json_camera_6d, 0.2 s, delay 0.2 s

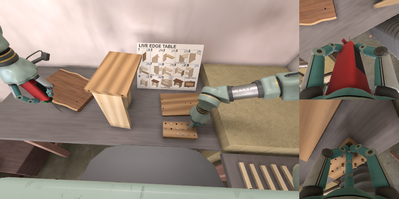R 240 133 668, 1 60 80, 21 78 -59, 3, tips 0 -9 146, 9 5 146, -9 5 146. L -412 -23 474, 0 60 80, 100 4 -4, 39, tips 0 25 145, 21 -16 146, -30 -11 145. Base. Head 2 53. Camera 1524, 0 -60 -80
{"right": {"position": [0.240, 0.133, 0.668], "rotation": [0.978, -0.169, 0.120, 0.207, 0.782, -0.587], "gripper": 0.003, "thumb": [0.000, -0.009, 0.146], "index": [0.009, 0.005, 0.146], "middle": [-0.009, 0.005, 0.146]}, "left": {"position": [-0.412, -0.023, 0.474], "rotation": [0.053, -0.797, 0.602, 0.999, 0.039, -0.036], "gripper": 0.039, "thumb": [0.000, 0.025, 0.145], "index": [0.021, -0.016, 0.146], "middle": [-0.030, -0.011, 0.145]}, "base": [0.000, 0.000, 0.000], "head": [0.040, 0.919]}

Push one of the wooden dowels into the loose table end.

{"right": {"position": [0.240, 0.128, 0.662], "rotation": [0.978, -0.169, 0.120, 0.207, 0.783, -0.587], "gripper": 0.000, "thumb": [0.000, -0.004, 0.144], "index": [0.001, 0.001, 0.141], "middle": [-0.001, 0.001, 0.142]}, "left": {"position": [-0.412, -0.023, 0.473], "rotation": [0.053, -0.797, 0.602, 0.999, 0.040, -0.035], "gripper": 0.025, "thumb": [-0.001, -0.007, 0.126], "index": [-0.020, 0.008, 0.113], "middle": [0.014, 0.012, 0.114]}, "base": [0.000, 0.000, 0.000], "head": [0.039, 0.919]}
